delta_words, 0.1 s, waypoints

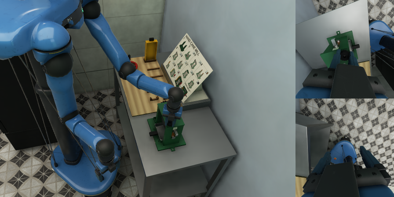R -126 1110 528, 0 100 0, -73 0 -68, 94. L 180 1029 776, 0 100 0, -98 0 19, 28. Base. Camera 1253, 4 73 68, 100 -6 0

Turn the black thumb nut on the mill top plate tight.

R up 1 away 1 L right 0 cw 48 close 28 B500501500
